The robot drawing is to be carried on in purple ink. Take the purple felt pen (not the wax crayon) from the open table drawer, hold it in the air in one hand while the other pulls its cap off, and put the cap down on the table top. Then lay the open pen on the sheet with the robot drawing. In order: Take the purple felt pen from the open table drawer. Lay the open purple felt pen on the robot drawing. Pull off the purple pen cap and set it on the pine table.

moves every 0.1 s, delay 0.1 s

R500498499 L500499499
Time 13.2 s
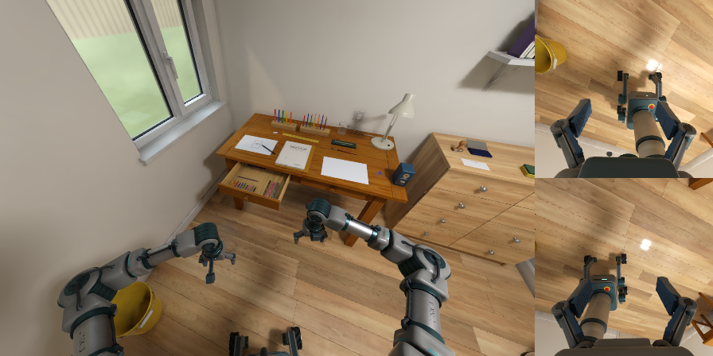C545 R546682337500600501600500508096e614637296 L455686317500600501600500507096e385640280

B502501499
B507502497
B514504494
B522506491
B529508487
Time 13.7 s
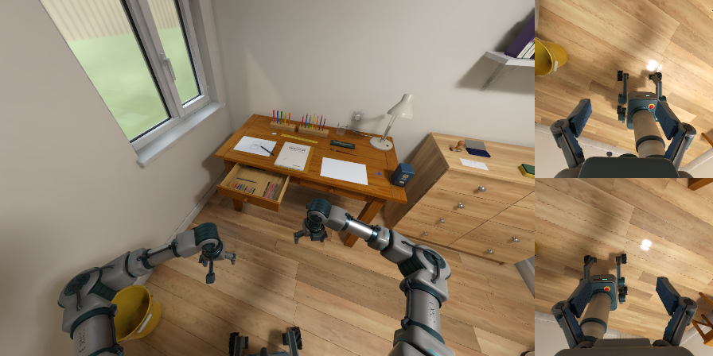C545 R546682338500600501600500508096e614637295 L455686317500600501600500507096e385640279

B535510484
B541511482
B547513480
B552514477
B557515475
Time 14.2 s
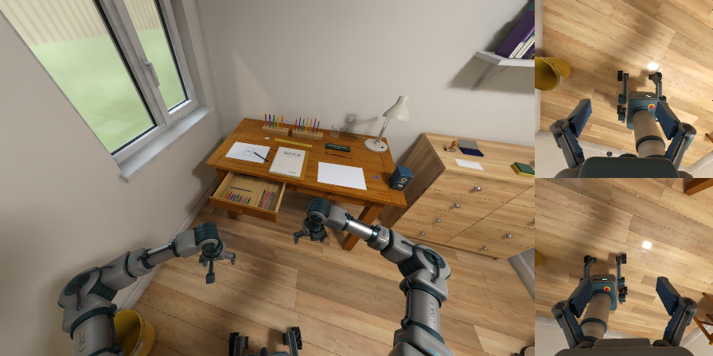C545 R546682338500600501600500508096e614637294 L455686317500600501600500507096e385640276

B561516473
B564517472
B566517471
R500499499 L500498499 B568517470
B569518470
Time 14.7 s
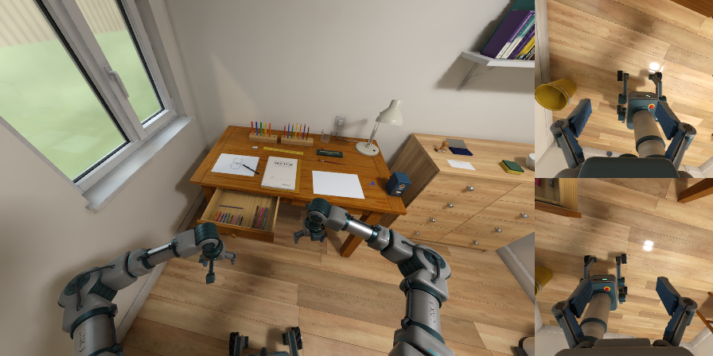C545 R546682337500600501600500508096e615637294 L455686317500600501600500507096e386640275

B570518470
B569518470
B567518470
B565517471
B562516473
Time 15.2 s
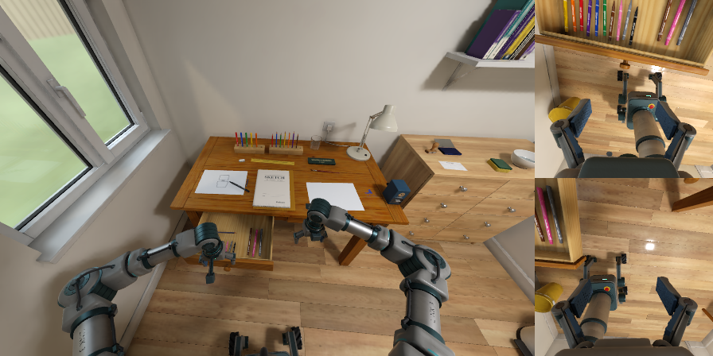C545 R546682337500600501600500508096e615637296 L455686317501600501600499507096e386640280

B558516475
B554515476
B549513478
B544511481
B538510483
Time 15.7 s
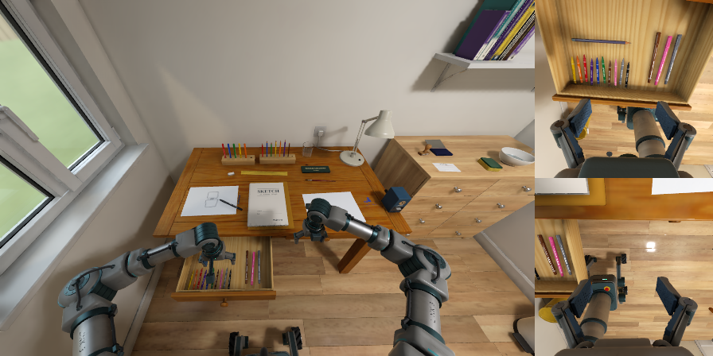C545 R546682337500600501600500508096e615637295 L456686317501600500600499507096e386640280

B531509486
B524507489
B518505492
B510503496
hold
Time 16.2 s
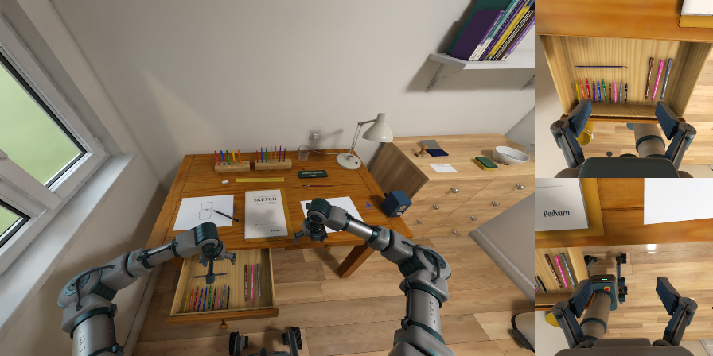C545 R546682337500600500600500508096e615637295 L455686316501600500600499507096e386640279

hold
hold
hold
hold
hold
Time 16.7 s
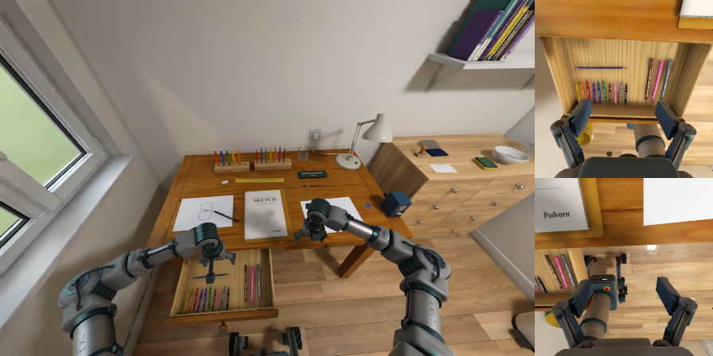C545 R546682337500600501600500508096e614637296 L455686317500600501600500507096e385640280

hold
R496501497500500500497 L499499499501502501500
R490504494500500500487 L499500500501504501496
R480510489 L498502502502508502500
R471514484500500500487 L496503503503512504492
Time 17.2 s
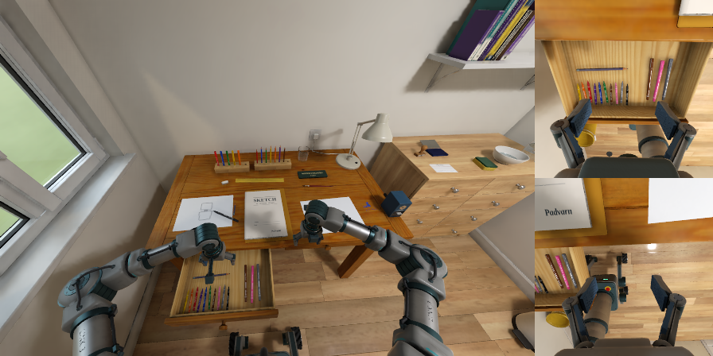C545 R541685335500600501600500507083e612639297 L455687318499600502600501501091e385640280

R463518481 L495504503504514505500
R460520479500500500481 L495504503505516505497
R459521477 L495504503505516505500
R459521478500500500481 L495504504505516505496
R461524480 L495504504505516505500
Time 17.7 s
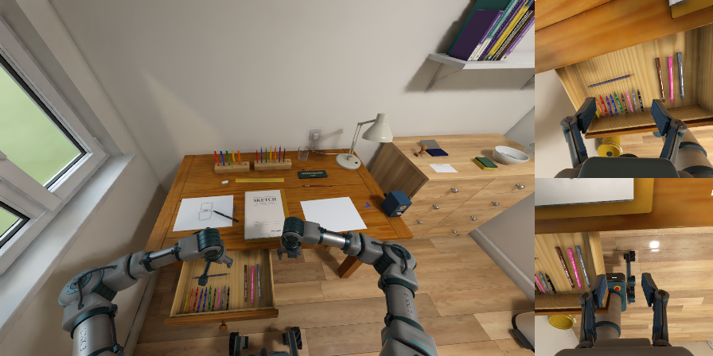C545 R520696324500600500600500507049e597648304 L452690320491599512595512472080e385640280

R466527482500500500493e471516507 L495504504505517506497
R476530486 L495504504505517506500
R486531492 L496504504505516505496
R494533495 L496504503505516505500
R499531498 L496504503505516505497
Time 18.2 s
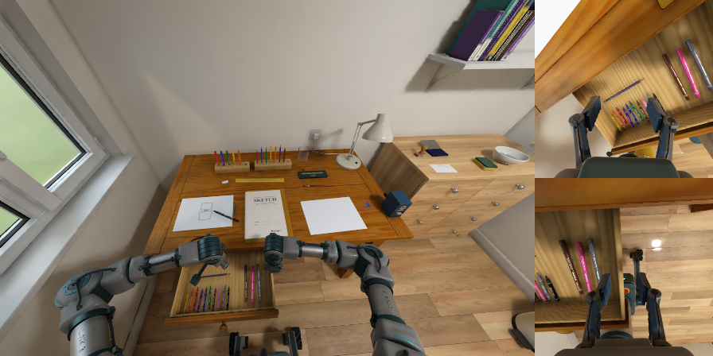C545 R509714318501600500600499507042e587657304 L450693322486596525580525446073e384639279

R501524499 L496504504505516505500
R501515499 L497504504505516505496
R501506499 L496504503505516506500e496497496
L496504503505517506496e495496495
L497504504505517505500
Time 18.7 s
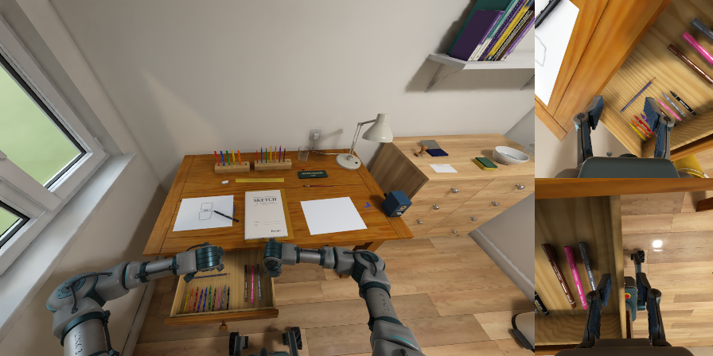C545 R509722318500600500600500507042e587661302 L447696325486592538557539427061e381639276

L497504504505516505497
L496504504505516505500
L496504503505516505496
L496504503504516505500
L497504503504516505497
